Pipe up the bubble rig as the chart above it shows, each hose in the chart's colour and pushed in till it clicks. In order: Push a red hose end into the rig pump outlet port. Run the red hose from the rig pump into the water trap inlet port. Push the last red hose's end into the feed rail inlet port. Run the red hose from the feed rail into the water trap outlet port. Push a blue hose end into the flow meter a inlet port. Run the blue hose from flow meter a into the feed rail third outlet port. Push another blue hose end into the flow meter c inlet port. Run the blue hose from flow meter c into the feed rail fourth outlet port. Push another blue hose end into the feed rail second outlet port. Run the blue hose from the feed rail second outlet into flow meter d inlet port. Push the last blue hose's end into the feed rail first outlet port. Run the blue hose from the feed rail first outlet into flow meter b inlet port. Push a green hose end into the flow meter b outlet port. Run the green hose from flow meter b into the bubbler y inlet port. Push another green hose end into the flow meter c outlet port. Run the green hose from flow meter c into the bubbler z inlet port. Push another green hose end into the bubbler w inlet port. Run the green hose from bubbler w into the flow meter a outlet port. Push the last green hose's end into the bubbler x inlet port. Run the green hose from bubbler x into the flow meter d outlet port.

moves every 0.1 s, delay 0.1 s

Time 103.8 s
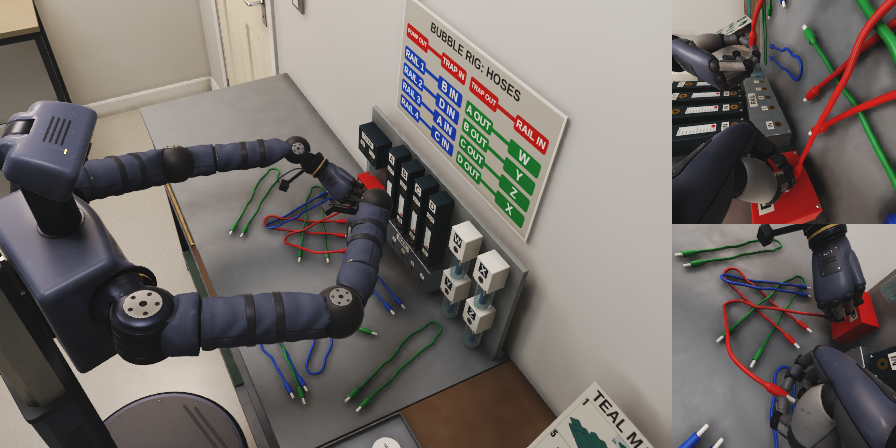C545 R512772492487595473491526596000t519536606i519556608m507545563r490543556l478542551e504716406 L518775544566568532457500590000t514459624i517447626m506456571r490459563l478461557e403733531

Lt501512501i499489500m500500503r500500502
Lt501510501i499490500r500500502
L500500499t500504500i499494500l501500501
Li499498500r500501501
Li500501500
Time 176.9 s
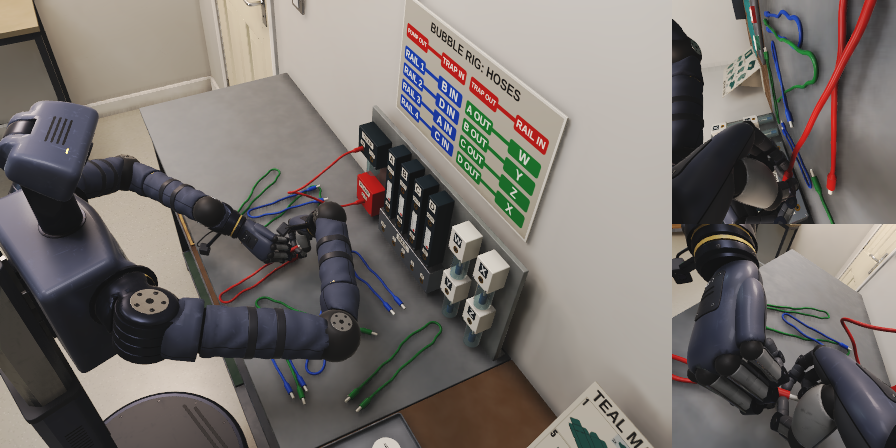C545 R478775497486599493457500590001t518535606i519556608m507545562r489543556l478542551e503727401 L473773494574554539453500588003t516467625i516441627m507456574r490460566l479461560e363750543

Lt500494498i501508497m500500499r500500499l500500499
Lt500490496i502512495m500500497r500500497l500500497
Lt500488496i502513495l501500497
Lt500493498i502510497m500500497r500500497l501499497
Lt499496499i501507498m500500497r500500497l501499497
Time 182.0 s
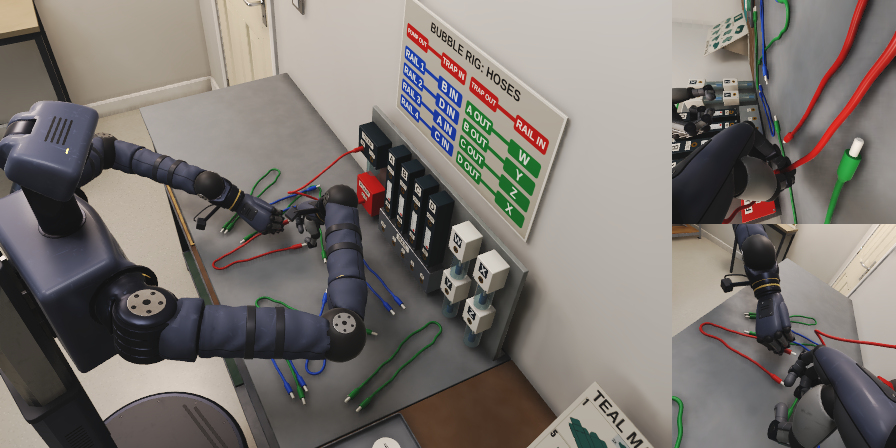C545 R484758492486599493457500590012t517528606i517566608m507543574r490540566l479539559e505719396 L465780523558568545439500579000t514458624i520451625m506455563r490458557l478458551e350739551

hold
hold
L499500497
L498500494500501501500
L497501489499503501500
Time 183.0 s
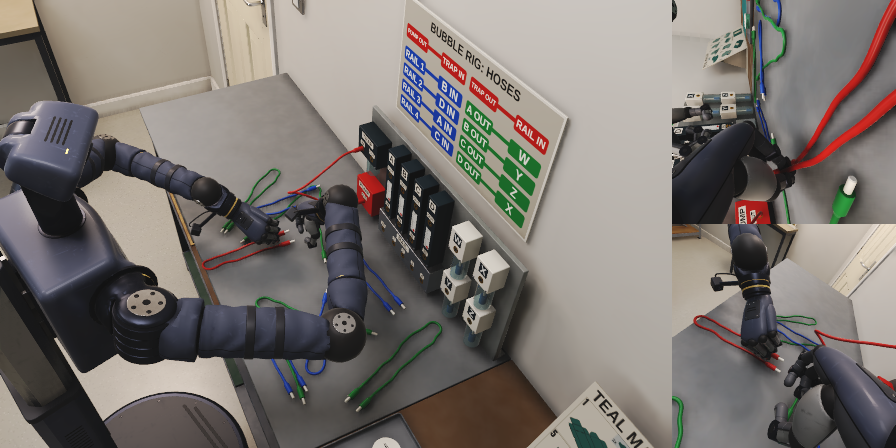C545 R484758492486599493457500590012t517528606i517566608m507543574r490540566l479539559e505719396 L463783514559571540444500583000t514458624i520451625m506455562r490457556l478458551e351740550

L500505499
hold
hold
Lt503483494i500516493
Lt503489496i499512495m500500501r500501501l500500501
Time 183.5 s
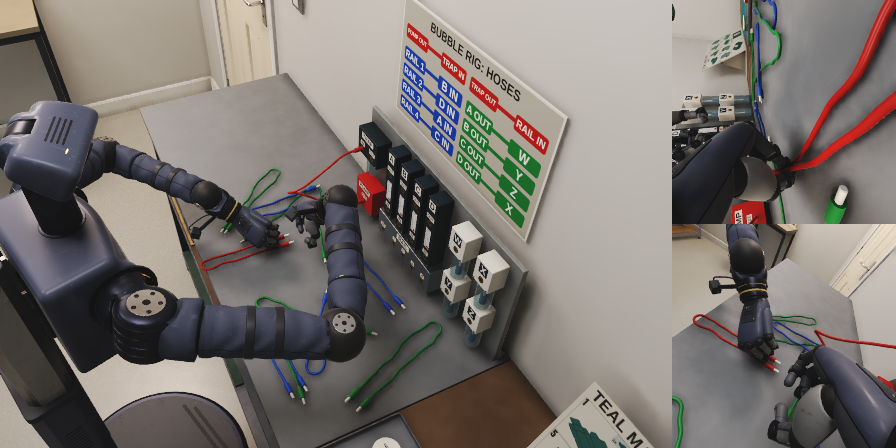C545 R484758492486599493457500590012t517528606i517566608m507543574r490540566l479539559e505719396 L463785514559571539444500583000t514458624i520451625m506455562r490457556l478458551e351741549

Lt502507500i498494500m500501505r500500503l501502503
Lt503525501i498471502m500501509r500502508l501503505
Lt503529500i498469500m500499507r500502508l500501504
Li499475499m500499504l500501503
Lm500500502r500501503
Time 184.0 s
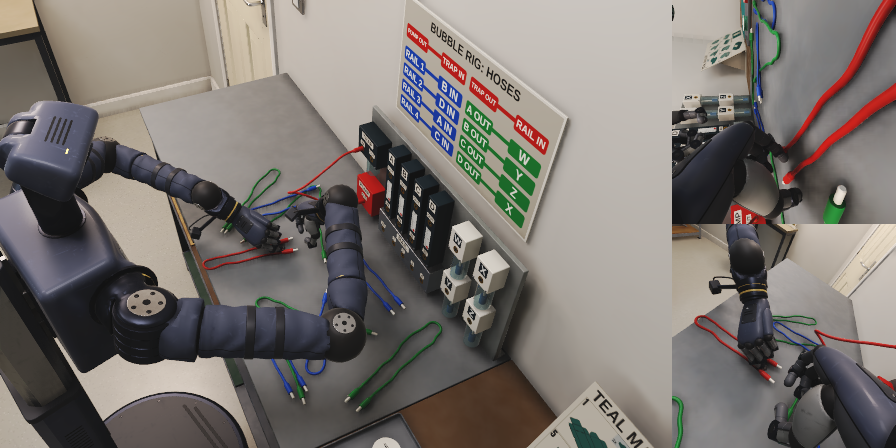C545 R484758492486599493457500590012t517528606i517566608m507543574r490540566l479539559e505719396 L463785514559571539444500583029t515483625i515424626m506455571r490459564l478461556e351741549

Lm500501503l500500502
Ll501500502
hold
Ll500500502
Ll500500501
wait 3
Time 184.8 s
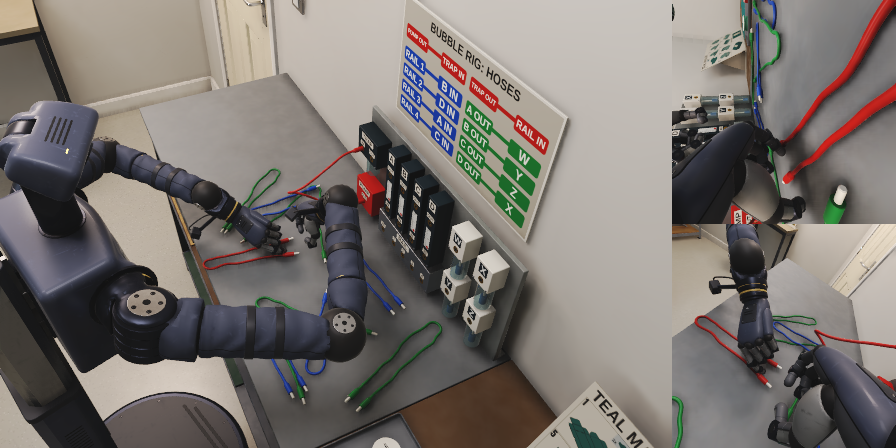C545 R484758492486599493457500590012t517528606i517566608m507543574r490540566l479539559e505719396 L463785514559571539444500583038t515489624i515417625m506456574r490460566l479461559e351741549

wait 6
L498497499
L496492498
L492484497
L488477495
L484473499
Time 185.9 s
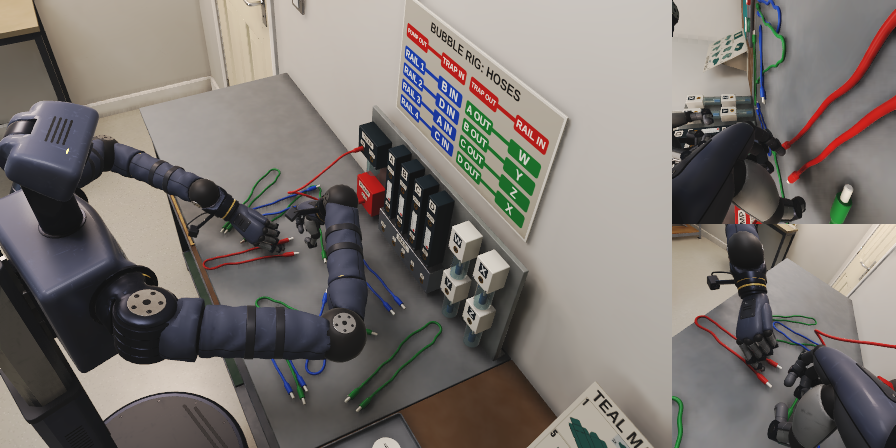C545 R484758492486599493457500590012t517528606i517566608m507543574r490540566l479539559e505719396 L461781513559571539444500583038t515489624i515417625m506456574r490460566l479461559e350740550

L480473507
L478475516
L477480523
L478483525
L479485523
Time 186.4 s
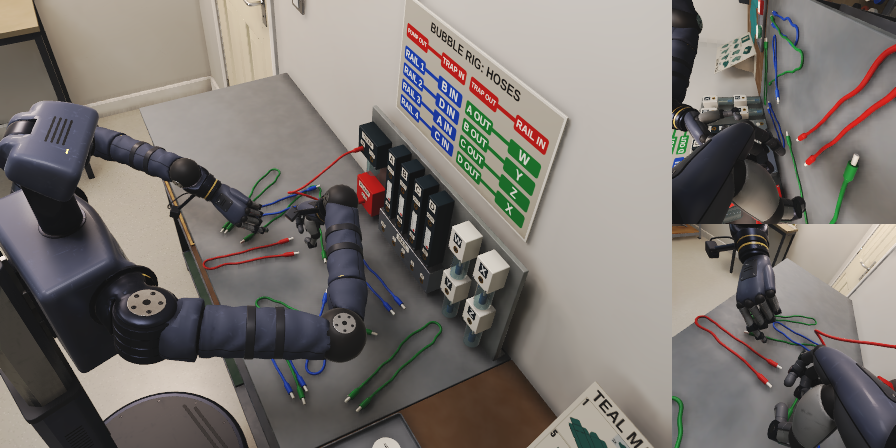C545 R484758492486599493457500590012t517528606i517566608m507543574r490540566l479539559e505719396 L450768518559571539444500583038t515489624i515417625m506456574r490460566l479461559e338729553

L483487518
L489491513
L494495508
hold
hold
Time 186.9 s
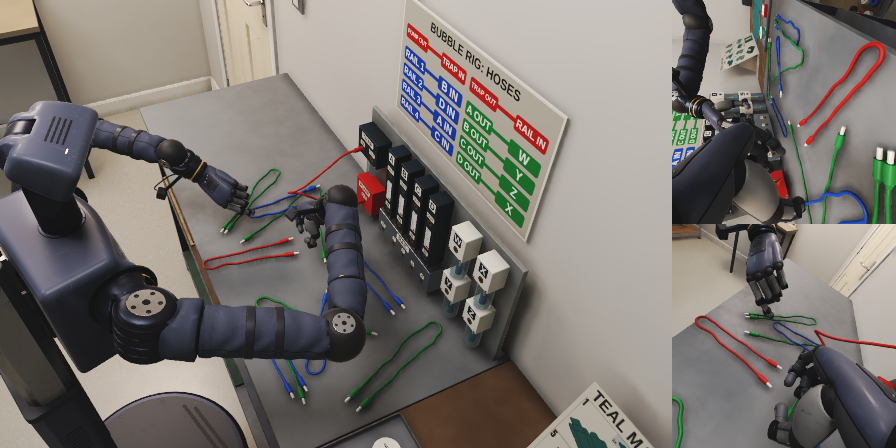C545 R484758492486599493457500590012t517528606i517566608m507543574r490540566l479539559e505719396 L442762527559571539444500583038t515489624i515417625m506456574r490460566l479461559e327721553

R500500501
R498505507
R495511515
R492518525500501500500
R491523532500502500500
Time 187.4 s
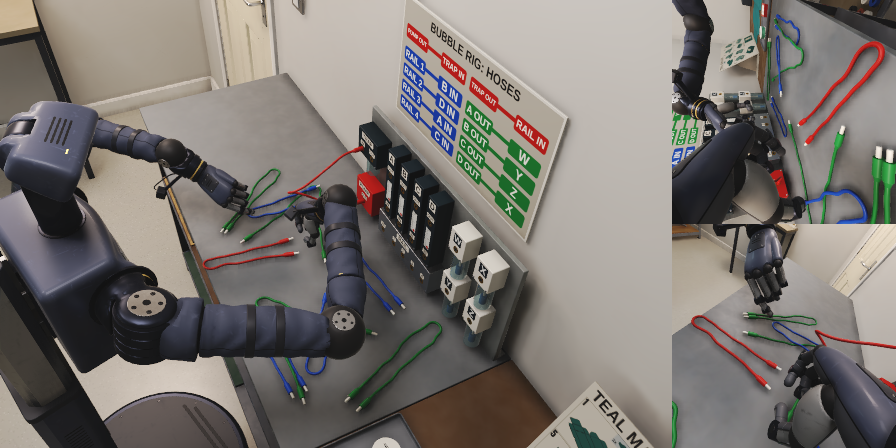C545 R483760495486599493457500590012t517528606i517566608m507543574r490540566l479539559e505720399 L442762527559571539444500583038t515489624i515417625m506456574r490460566l479461559e327721553

R489528537500503500500
R488529539e489511535
R489526535501502499500e489509532
R491521529501502499500
R494515520
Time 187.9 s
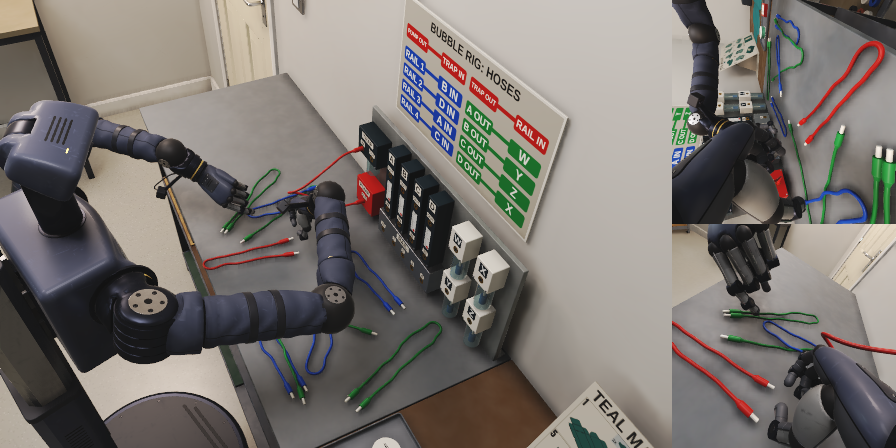C545 R477774513485599493460501592012t517528606i517566608m507543574r490540566l479539559e500726417 L442762527559571539444500583038t515489624i515417625m506456574r490460566l479461559e327721553

R496509512
R498504506
hold
hold
hold
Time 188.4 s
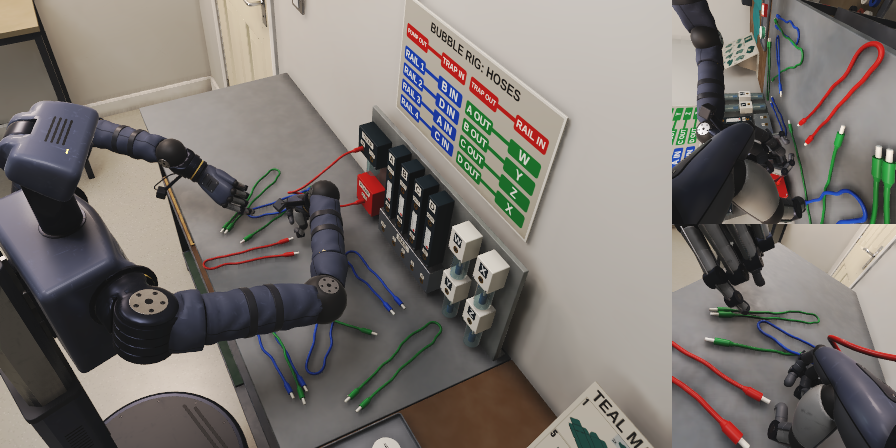C545 R475779520486599494461500592012t517528606i517566608m507543574r490540566l479539559e497729423 L442762527559571539444500583038t515489624i515417625m506456574r490460566l479461559e327721553

R497504498500501500500t500502500i500499500
R493510497t501506498i501495498m500500499r500500499l500500499
R489516495t500502499i500498499m499500500r501500500l500499500
R488519495500501500500t501505498i501494498m500500498r500500498l500500499
R492519497t500498501i500502501m500500501r500500501l500500501
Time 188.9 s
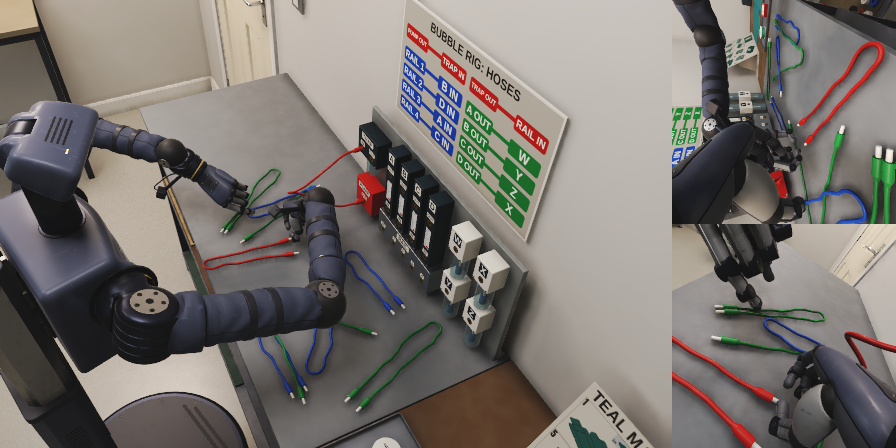C545 R471785518486599494462500593006t518532605i518562606m506543573r490540565l478539559e496732421 L442762527559571539444500583038t515489624i515417625m506456574r490460566l479461559e327721553

R496517498
R499512499
R500507500l501500500
hold
hold
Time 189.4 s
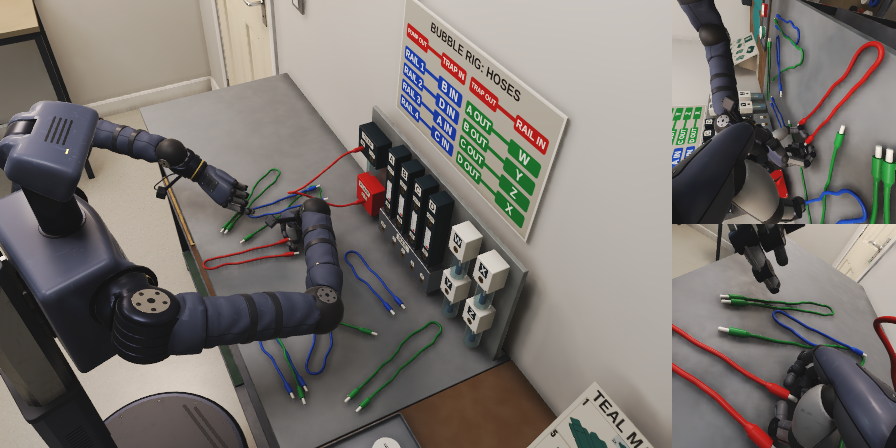C545 R470790518486599494463500593009t518530606i518564607m506543574r490540566l479539560e495735421 L442762527559571539444500583038t515489624i515417625m506456574r490460566l479461559e327721553

Ri499500501
Rt499500501
Rt500504501i500497501
R500501500t500505500i501495500
hold
Ri501495500
Ri500495500
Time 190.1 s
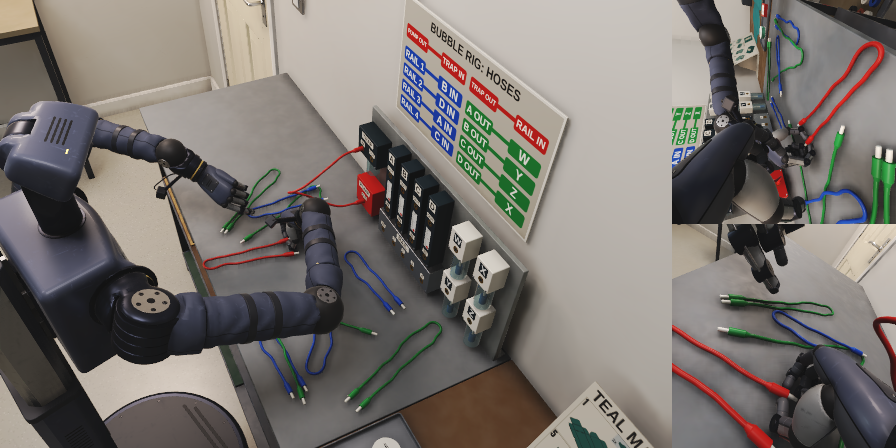C545 R470790518486599494463500593003t518534606i519559607m506543574r490540566l479539560e495735421 L442762527559571539444500583038t515489624i515417625m506456574r490460566l479461559e327721553

Rt500498500i500499500
Rt500501498i500498498m500500498r500500498l500500498
Rt501504497i501497497m500500497r500500497
Rm500500497r500500497l501500497
Rt500505499i500496499m500500497r500500497
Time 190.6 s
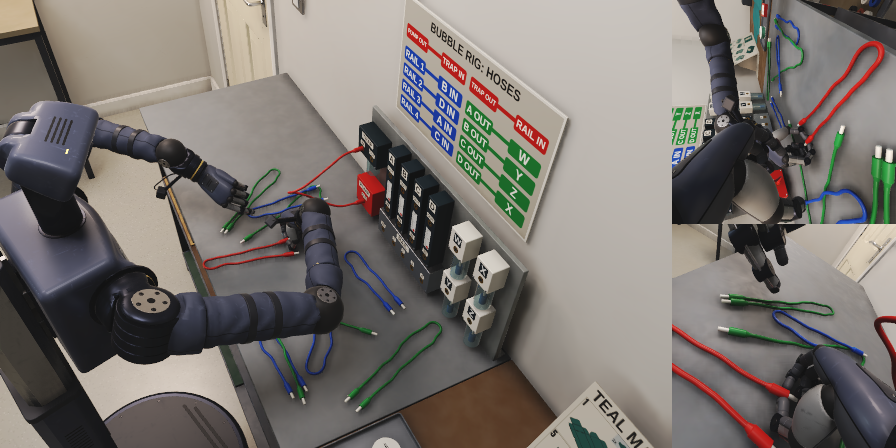C545 R470790518486599494463500593001t518534605i519557606m506543572r490540564l479539558e495735421 L442762527559571539444500583038t515489624i515417625m506456574r490460566l479461559e327721553

Rm500500497r500500497l501501497
Rm500500497r500500497
Rt500505498i501495498m500500497r500500497l500500498
R500500500m500500497r500501497l500500498
R500499500
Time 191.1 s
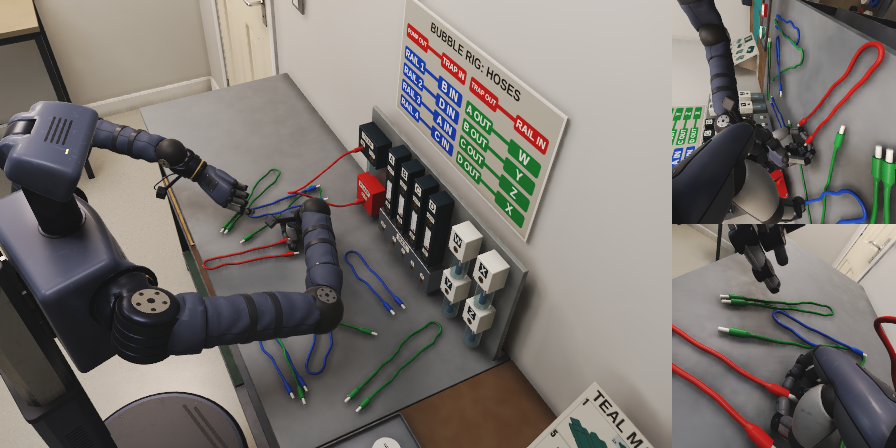C545 R470790518486599494463500593000t518535605i519557607m506543567r490540559l479540554e495735421 L442762527559571539444500583038t515489624i515417625m506456574r490460566l479461559e327721553

R500494500m500500497r500501498l500501498
R500487500t501504499i501496499
R500482500t500502499i500497499m500501498r499501499l500501499e504489499
R500483499i500498499m500501501r499501500l500500501e504488500
R500489500i500498499m500500502r500501501
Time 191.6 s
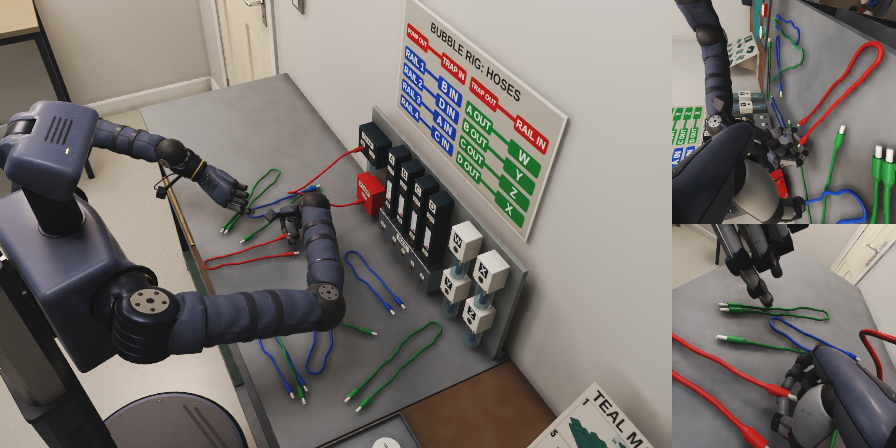C545 R470784518486599494463500593001t518534606i519557607m507544563r490542557l478541552e496732421 L442762527559571539444500583038t515489624i515417625m506456574r490460566l479461559e327721553

Rm500500503r500500502l500500502
hold
hold
R503498494t501504498i501495498 L504500495t500492500i500509500
R507496488500499500500t501506497i501493497m500500499r500500499l501500499 L508500490500501500500t500488500i500513500
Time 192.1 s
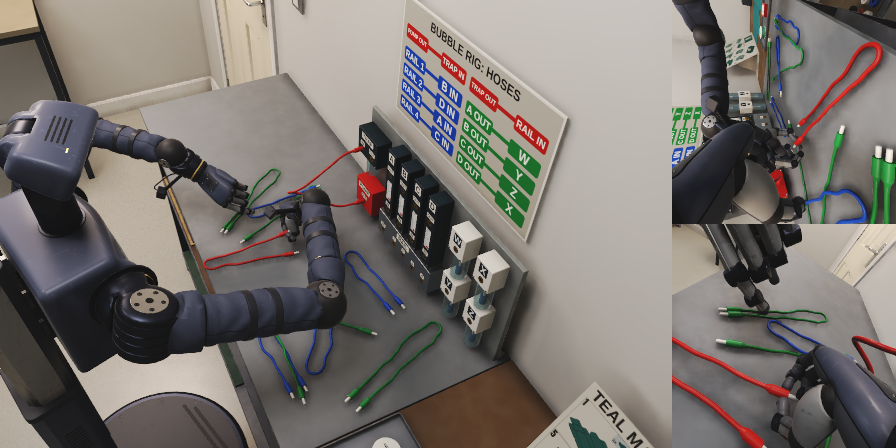C545 R470782517486599494463500593001t518534606i518557607m507544566r490542559l478541554e497730420 L443762527559571539444500583035t515487624i515419625m506456574r490460566l479461559e328721553

R513494480500498500500t501507497m500500498r500501498 L513500483501502500500t500489500i500512500
R516493473m500501498l500501498 L518501477501503499500t500490500i500510500
R520491466500498500500m500501498r500501498 L523501471500503499500t500493500i500504500
R522489462500497501500 L526501467500504499500t500498500i500503500
R521490465500497501500t501508497i501493497m500500499 L527501465501504499500
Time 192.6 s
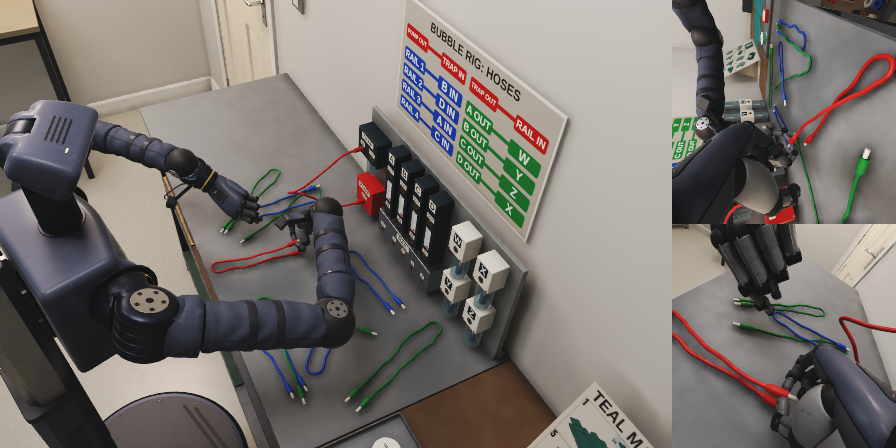C545 R478779504486599494460500592001t518535606i519556607m507545564r490543557l478542552e501729409 L452763516561570537448500585014t515473624i516433625m506456574r490460566l479461559e338726554

R517492472500497500500t501510496i502492496e505493475 L527501464501504499500t500494498i500508498m500500499r500500499l500500499e543513496
R511495481t501508496m500500499l500500499e504493483 L527501465500504499500t500498500i500501500m500501500r500499500l500499500
R507496488499499500500t501507497i501493497 L526501467500504499500t501491498i501508498m500500499r500500499l500500499
R503498494 L522500471501503499500t500501501i500497501m500500501r500500501l500500501
L518500476501502499500i499497501
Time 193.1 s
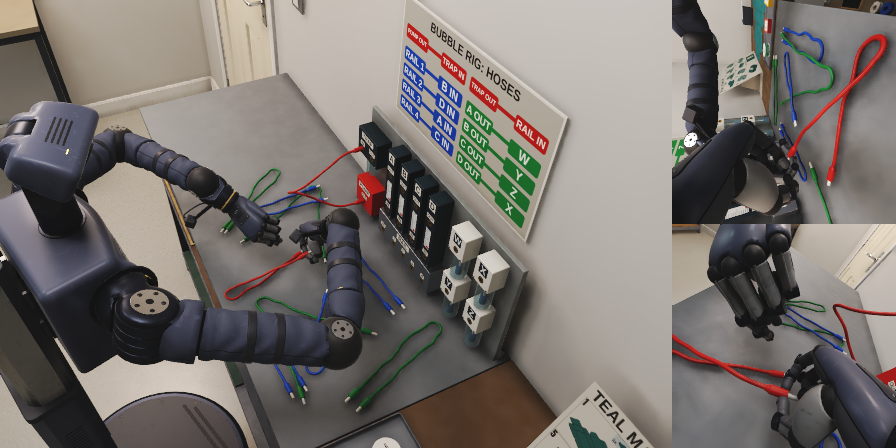C545 R485775493486599493457500590001t518535606i519557608m507545562r490543556l478542551e504727396 L467763497565569533454500589005t516468623i516440624m506456573r490460565l478461559e361734552

L513500483500502499500t499504501i499495501
R500500500 L508500489
L503500495
L501500498
hold
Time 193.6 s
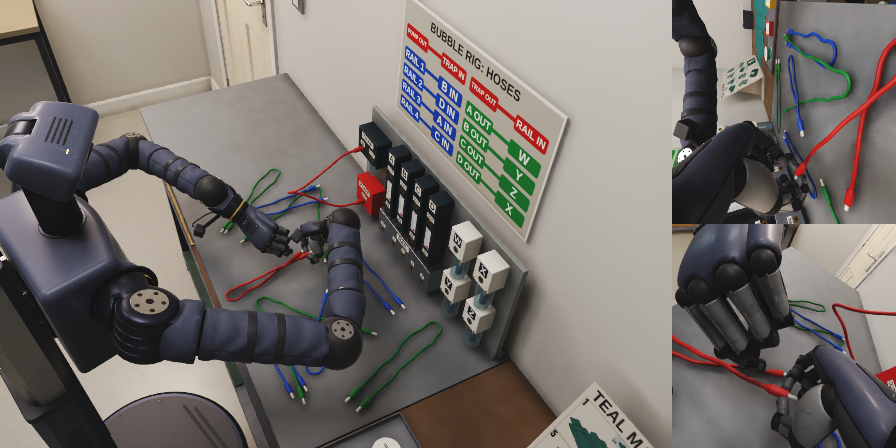C545 R485775492486599493457500590001t518535606i518557608m507545562r490543556l478542551e504726396 L472763490566568532456500590011t515471624i515435625m506456575r490460567l478461560e371737548

hold
L503503500501500498500
L506506498502500496500
L510510496504500493500
L513513495505500491500
L514517496504500491500
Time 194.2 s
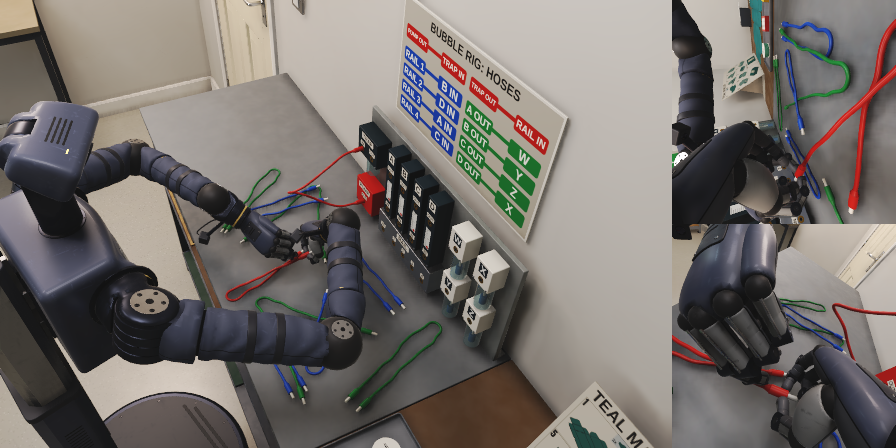C545 R485775492486599493457500590001t518535606i518557608m507545562r490543556l478542551e504726396 L476766489571561535456500590011t515471624i515435625m506456575r490460567l478461560e372740546

L513518500503499493500
L509514501
L505508501
hold
L500501500
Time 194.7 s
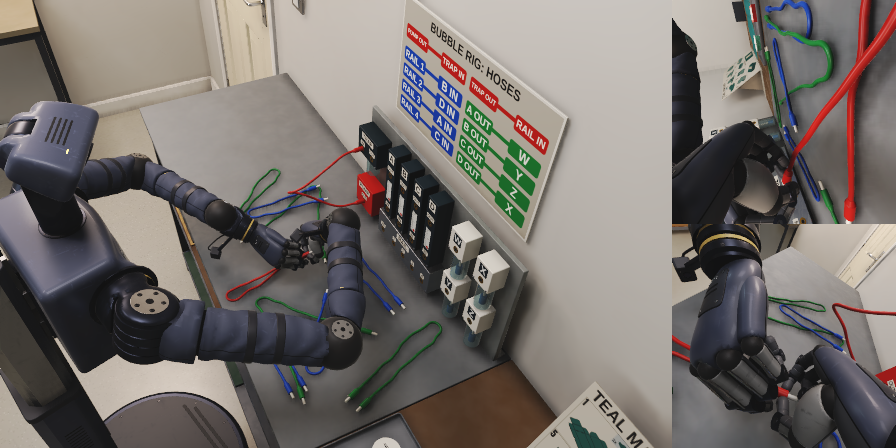C545 R485775492486599493457500590001t518535606i518557608m507545562r490543556l478542551e504726396 L481773489575554538455500589011t515471624i515435625m506456575r490460567l478461560e372749542

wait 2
Lt500495500i500504500
L500499500
Lt500495500i500504500
Lt500496500i501504500
Lt500496500i501504500
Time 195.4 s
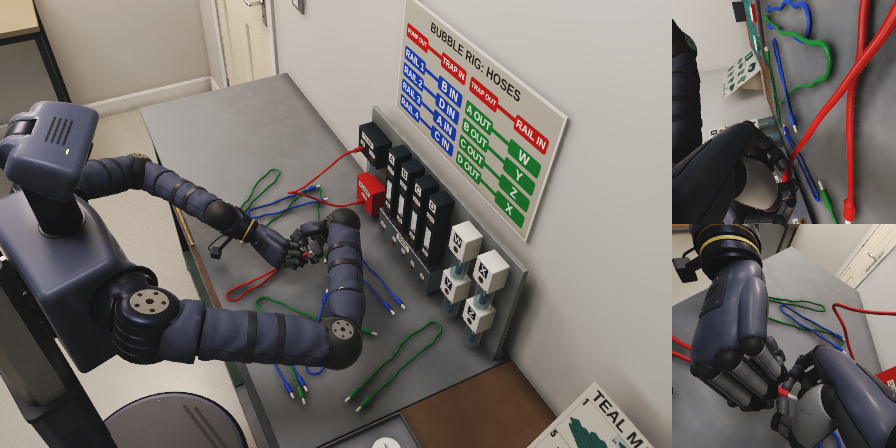C545 R485775492486599493457500590001t518535606i518557608m507545562r490543556l478542551e504726396 L481773489575554537455500589004t515467624i515438625m506456575r490460567l478461560e372749542

Lt500496500i501505500
Lt500499500i500501500
Lt500495498i500505498m500500498r500500498l501500499
Lt501490496i501509496m500500497r500500497l501500497
Lm500500497r500500497
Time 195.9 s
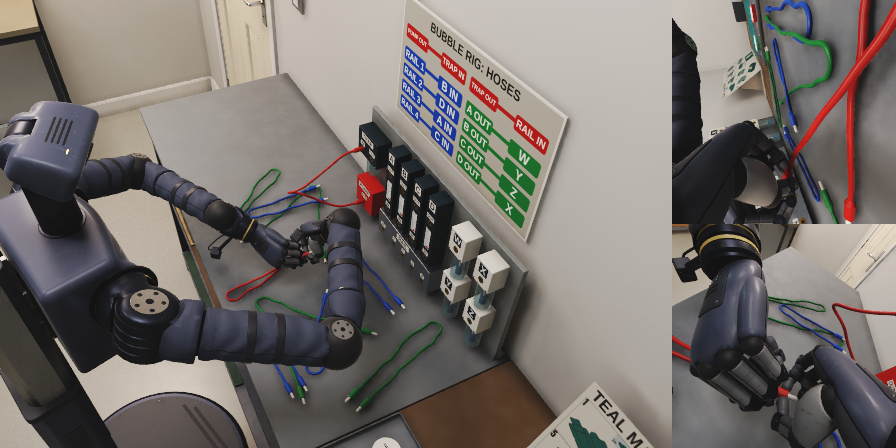C545 R485775492486599493457500590001t518535606i518557608m507545562r490543556l478542551e504726396 L481773489575554537455500589001t515465625i516441626m506456574r490460566l479461560e372748542

Li501509497m500500497r500500497l501500497
Lt500490497m500500497r500500497
Lm500500497r500500497l500500498
Lm500500497r500500497l500500498
Li502510497m500500497r500500497l500500498
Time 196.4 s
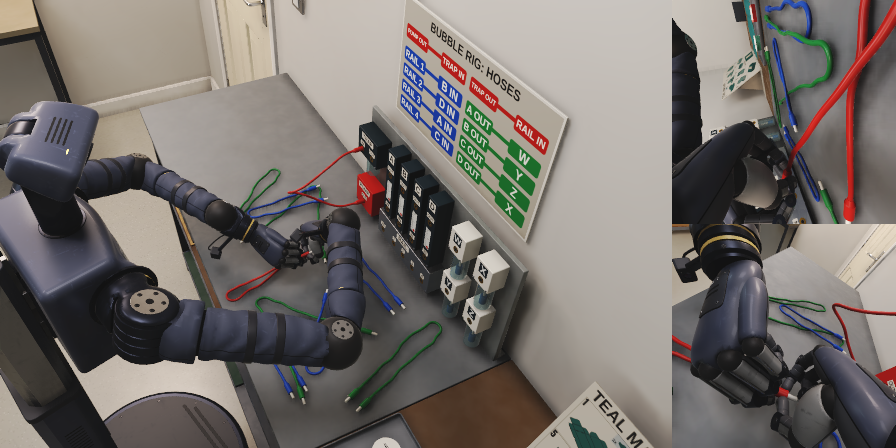C545 R485775492486599493457500590001t518535606i518556608m507545562r490543556l478542551e504726396 L481773489575554537455500589000t515464624i516442625m507456569r490460561l479461555e372748542

Lm500500497r500499497l500499498
Lm500500497l500499498
hold
Lm500499497r499499499l500499499
Lt501482494i502516494m500499499
Lt503474489i504525489r499498499
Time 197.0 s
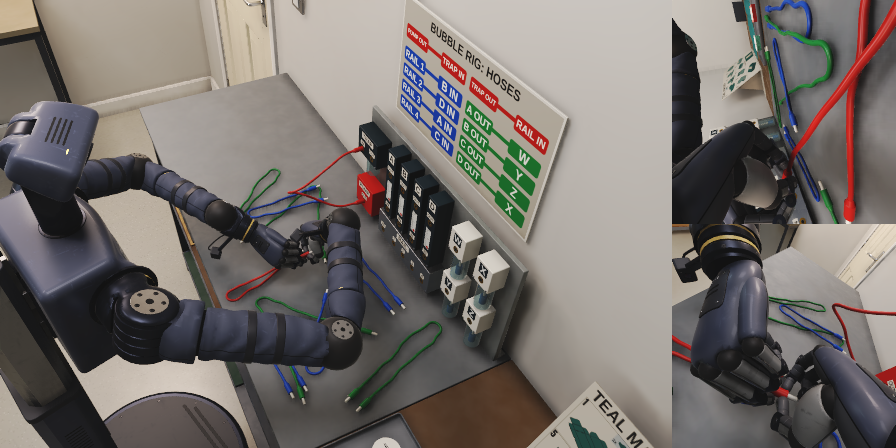C545 R485775492486599493457500590001t518535606i518556608m507545562r490543556l478542551e504726396 L481773489575554537455500589000t515464624i516443625m507455563r490459557l478459552e372749542

Lt503473488i505525488l500499500
Lt503473488i505526487r500499499
Lm500500499
Ll500500499
hold
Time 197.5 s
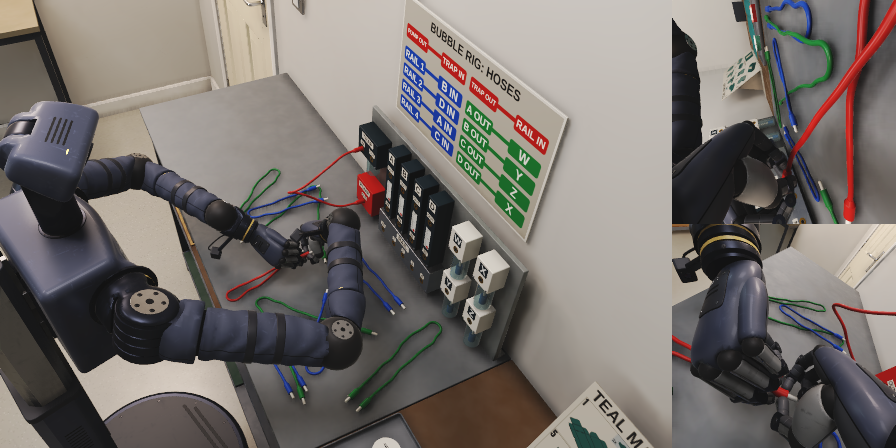C545 R485775492486599493457500590001t518535606i518556608m507545562r490543556l478542551e504726396 L481773489575554537455500589000t515463624i516443625m507455563r490457556l478458551e372749542

Lt501486495i502513495
Lt499500500i499500500m500500501l500500501
Lt500501500i500499500
Lt500502500i500498500
Lt500503500i500497500
Lt500506500i499494500m500500502r500501502l501500501
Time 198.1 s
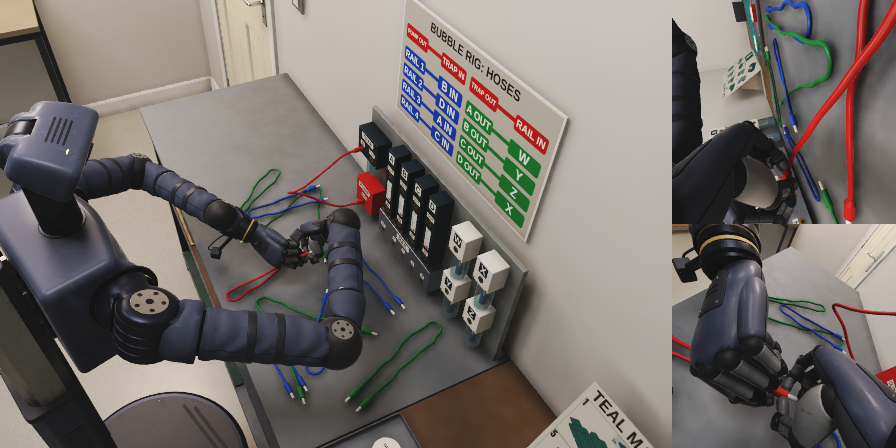C545 R485775492486599493457500590001t518535606i518556608m507545562r490543556l478542551e504726396 L481773489575554537455500589003t515466624i516441625m507455564r490457556l477458551e372749542

Lm500501505r500503503l501502505
Lm500502507r500502506l501501504
Lr500501504l501503504
Lm499499503l501502503
Lm499500502r500500502
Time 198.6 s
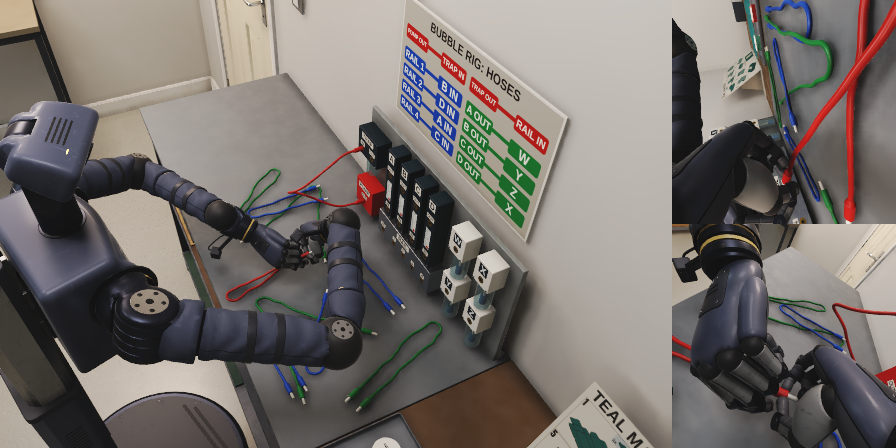C545 R485775492486599493457500590001t518535606i518556608m507545562r490543556l478542551e504726396 L481773489575554537455500589011t515471624i515435626m507457570r490460562l478460556e372748542

Lm500500502r500500502l500500502
Lm500500502r500500502
Lm500500502r500500502l500499501
L498496499r500500502
L494490498
L488485499
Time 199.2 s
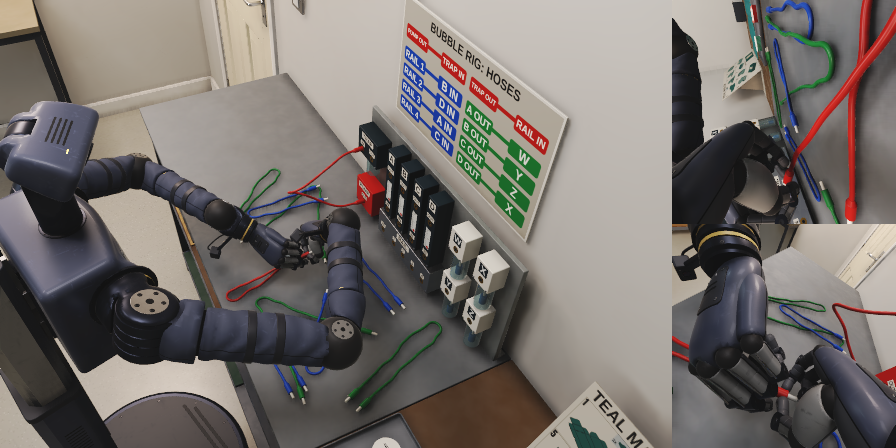C545 R485775492486599493457500590001t518535606i518556608m507545562r490543556l478542551e504726396 L480771489575554537455500590011t515471624i515435626m506457574r490460566l478461559e372748542

L482484502
L482486503
L486490504
L492495502
L497498501
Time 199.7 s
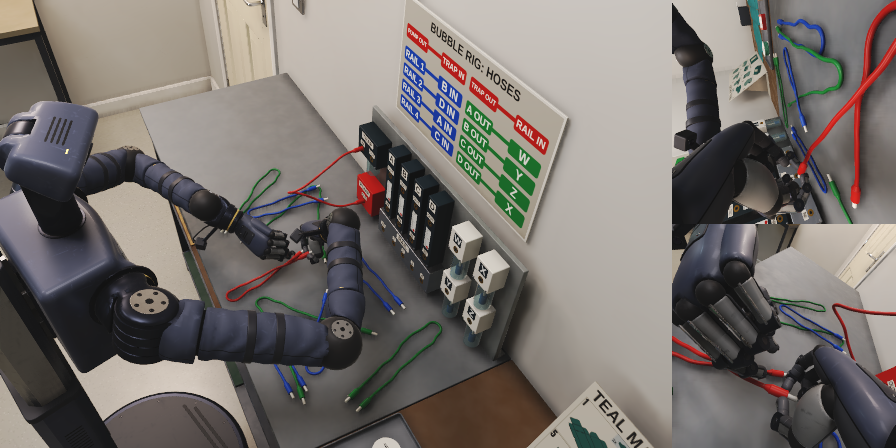C545 R485775492486599493457500590001t518535606i518556608m507545562r490543556l478542551e504726396 L472765490575554537455500589011t515471624i515435626m506457574r490460566l478461559e367745545

hold
hold
hold
Rt501506497i502493495 L503503499
L508505497
L513509496
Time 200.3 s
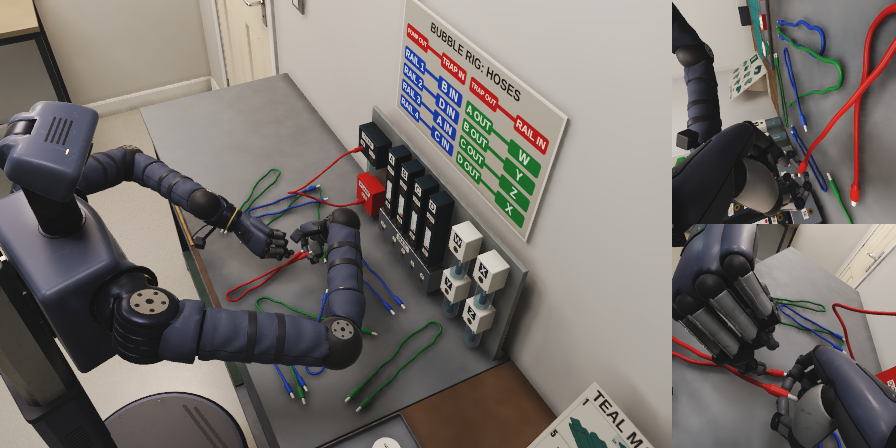C545 R485775492486599493457500590001t518535606i519556608m507545562r490543556l478542551e504726396 L473765490575554538455500589011t515471624i515435626m506457574r490460566l478461559e367745545

L516512496
L515514498
L511513501
L506510502
L503506501
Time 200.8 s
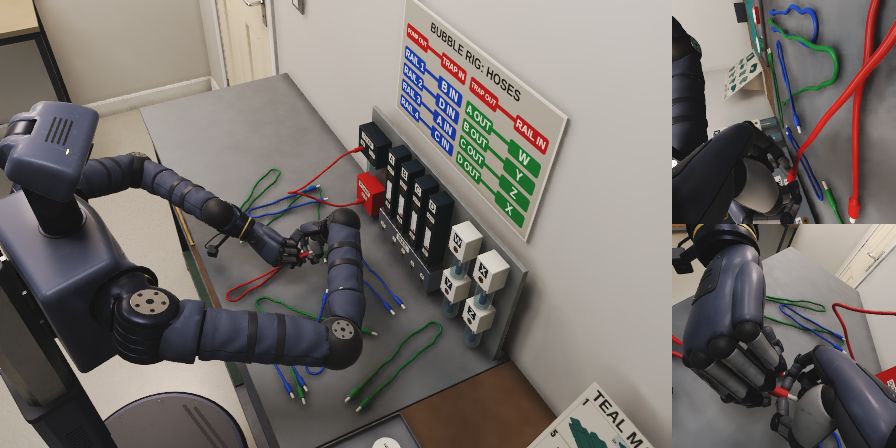C545 R485775492486599493457500590001t518534606i520556607m507545562r490543556l478542551e504726396 L480771489575555538455500589011t515471624i515435626m506457574r490460566l478461559e372748542

Rt501507496i500494497
hold
hold
hold
Lt500495500i500505500
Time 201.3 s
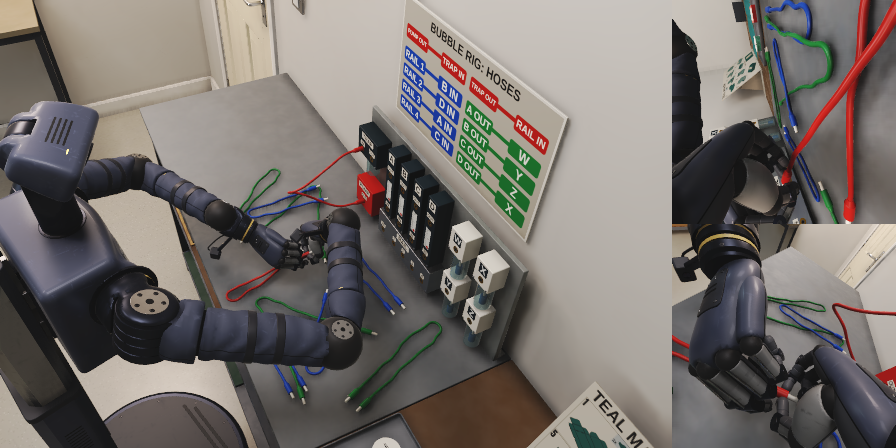C545 R485775492486599493457500590001t518534606i519556607m507545562r490543556l478542551e504726396 L481773489575554537455500589011t515471624i515435626m506457574r490460566l478461559e372749541

hold
Lt500495500i501506500
Lt500496500i501506500
Lt500496500i501506500
Lt500499500i500502500
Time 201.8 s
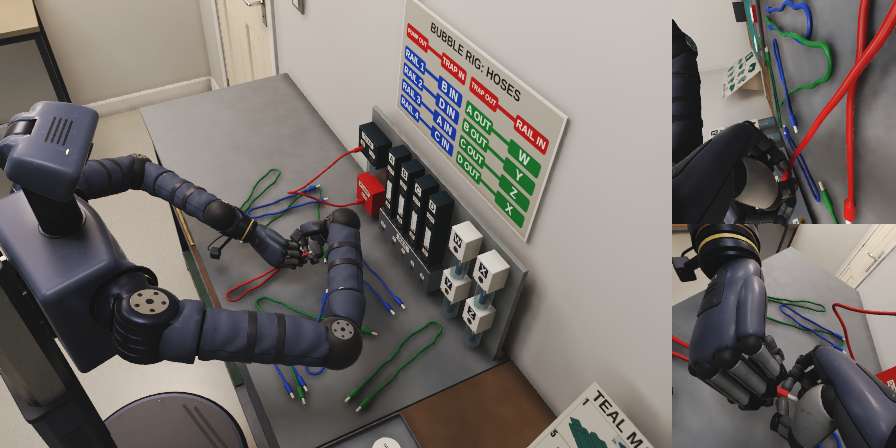C545 R485775492486599493457500590001t518534606i519556607m507545562r490543556l478542551e504726396 L481773489575554537455500589002t515466624i516441626m506457574r490460566l478461559e372749541

Lt500496499i500505498
Lt500491497i501509496m500500497r500500497l501500497
Lt501489496i502511496
Lm500500497r500500497
Lt501489497i502511497m500500497r500500497l501500498
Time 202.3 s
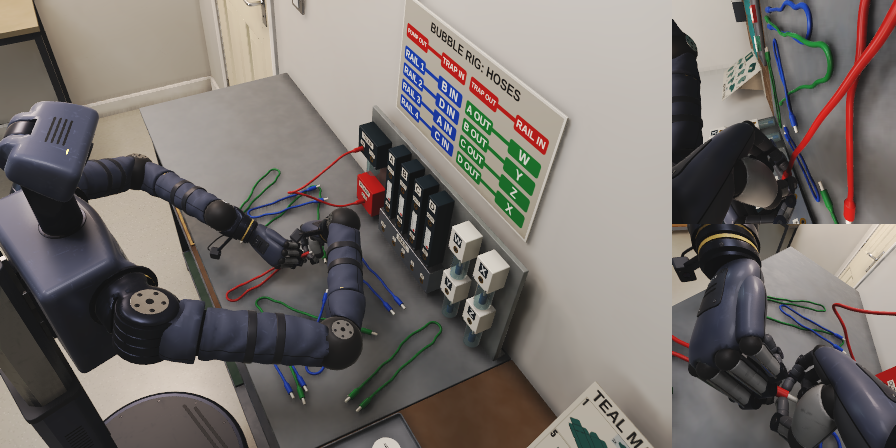C545 R485775492486599493457500590001t518534606i519556607m507545562r490543556l478542551e504726396 L481773489575554537455500589000t515465624i516443625m506456572r490460563l479461557e372749541

Li502511496m500500497l501499498
Lm500500497r500500497l500500498
Lm500500497r500499497l500500498
hold
Lm500500497r500499498l500499498
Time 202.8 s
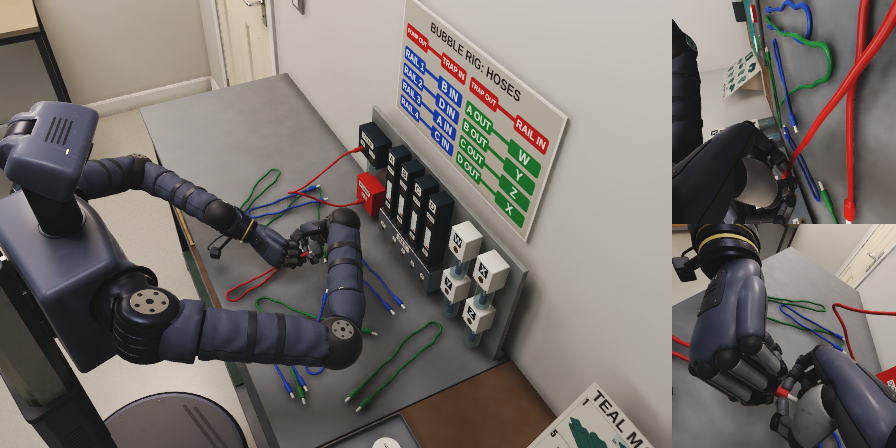C545 R485775492486599493457500590001t518534606i519556607m507545562r490543556l478542551e504726396 L481773489575554537455500589000t515464624i517443625m506456567r490460559l479460554e372749541

hold
hold
Lt502482493i502518493m500499499r499499499l500499499
Lt503473488i504526487
Lt504473488i505527487m500499499r500498499
Rt500508496i501495498
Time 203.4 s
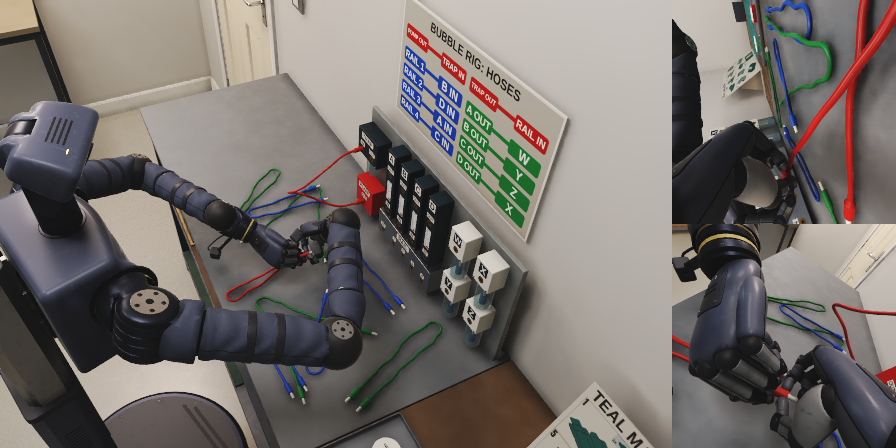C545 R485775492486599493457500590001t518534606i519556607m507545562r490543556l478542551e504726396 L481773489575554538455500589000t515463624i516444625m506455564r490458557l478459552e372749541

Lm500500499
hold
Rt501506497i501496498 L500500499500501500500
Rt500502499i500498499
Rt500499500i500501500
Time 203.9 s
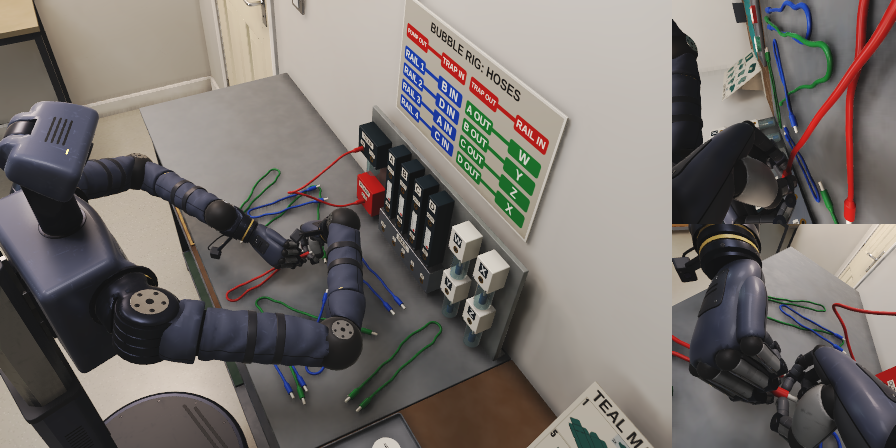C545 R485775492486599493457500590002t518534606i519556607m507545562r490543556l478542551e504726396 L481773489575554537456500590000t516463624i517444625m506455563r490457556l478459551e372749542

Rt500498500i500502500
Rt500497500i500503500
Rt500495501i499504500
Rt499494501i499507500m500499505r500499502l501498504
Rt499496499m500498507r500498506l500499503
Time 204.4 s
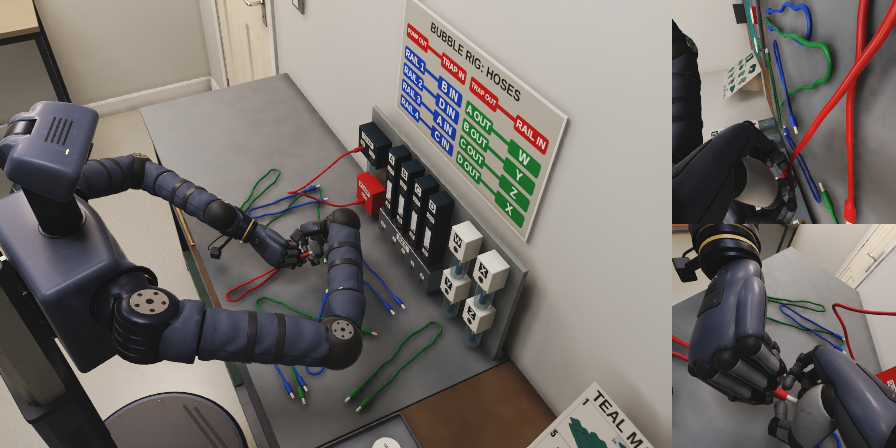C545 R485775492486599493457500590009t518529607i518561607m507545563r490543556l478542551e504726396 L481773489575554537456500590000t515463624i517444625m506455563r490457556l478459551e372748542

Rt499500499m500499508r500499504l501498506
Rm500500506l500499503
Rm500500504r500500502l500500503
Rl500500502
R500499500m500500502r500500502
R501494501r500500502l501500501
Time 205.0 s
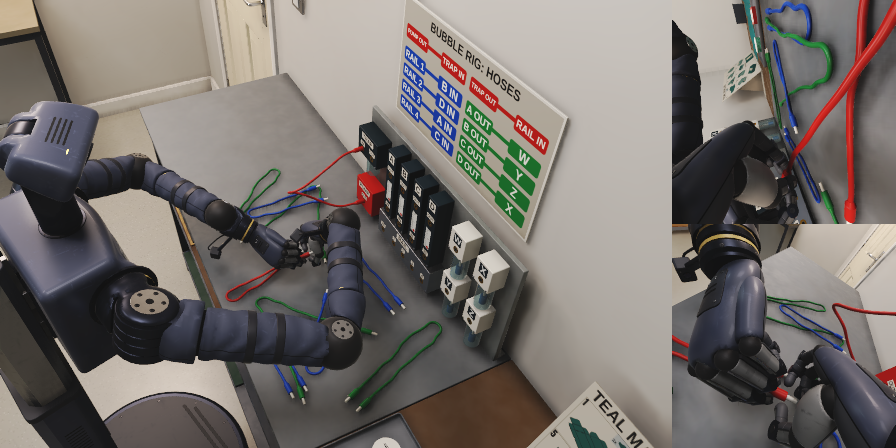C545 R485775492486599493457500590012t517528606i518565607m507543573r490541562l478540557e504726396 L481773489575554537456500590000t515463624i517444625m506455563r490457556l478459551e372748542

R504486501r500500502l501500501
R507477501r500500502
R508471499l500500501
R509471492r500499501
R509475485r500499501
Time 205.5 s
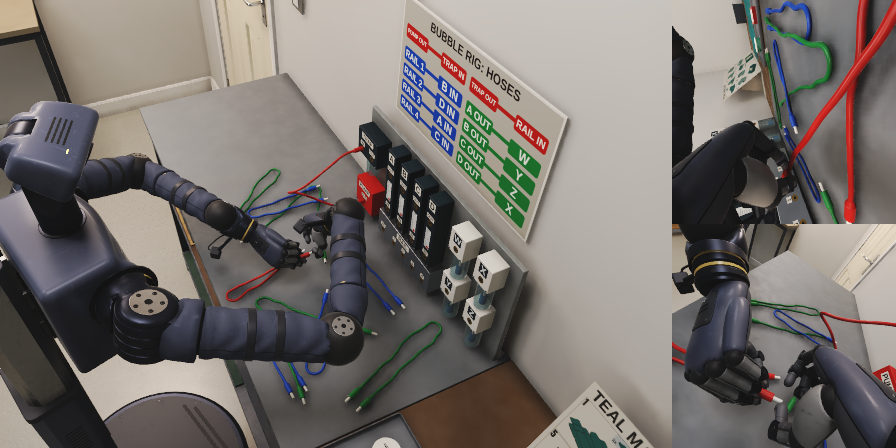C545 R488767493486599493457500590012t517528606i518565607m507543574r490541565l479539559e504723397 L481773489575554537456500590000t515463624i517444625m506455563r490457556l478459551e372748542

R507482486 L498504503500499500500
R505488490 L497510507499498501500
R501495495 L494516514499498502500
L491518520499497503500
R500500500 L489513524498496503500
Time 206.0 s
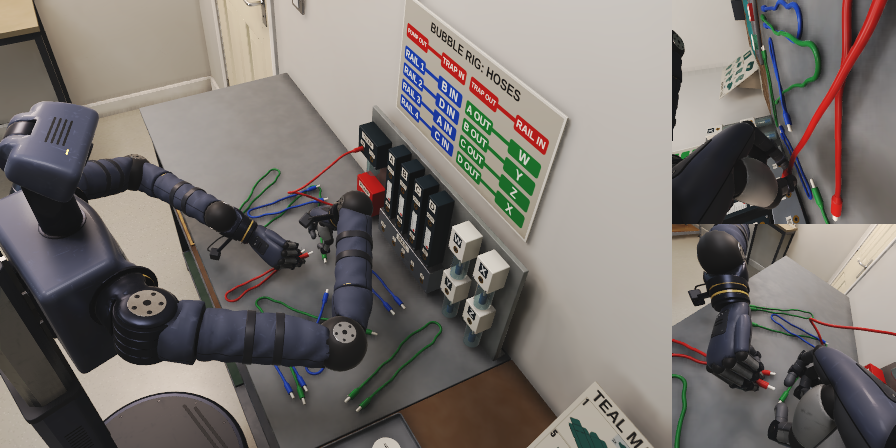C545 R491758487486599493457500590012t517528606i518565607m507543574r490540566l478539559e505719391 L479778493573556538454500589000t515463624i517444625m506455563r490457556l478459551e367749542

L488506528498495503500t505474488
L487501530498495504500
L487500531498495504500
L487499531497494504500
L487499530497494504500
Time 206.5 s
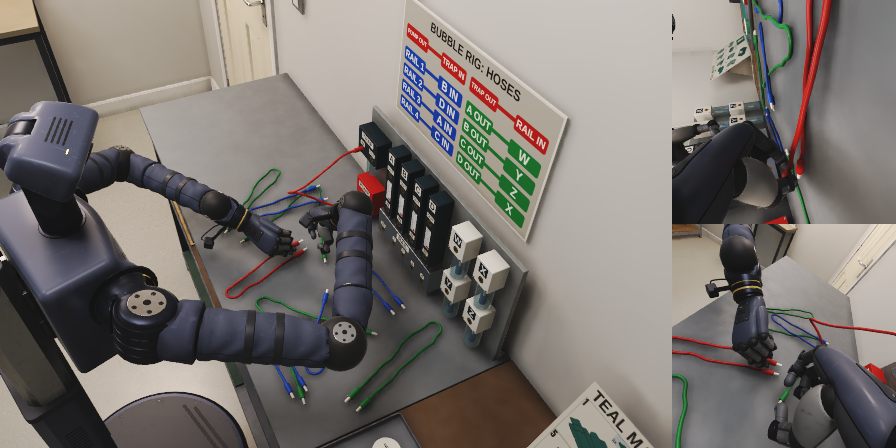C545 R491758487486599493457500590012t517528606i518565607m507543574r490540566l478539559e505719392 L472780507567562542447500585000t517463624i517443626m506455563r490457556l478459551e360745547

L487499528498495504500
L488499526498496503500
L491500520498497502500
L495500513499498502500
L498500506
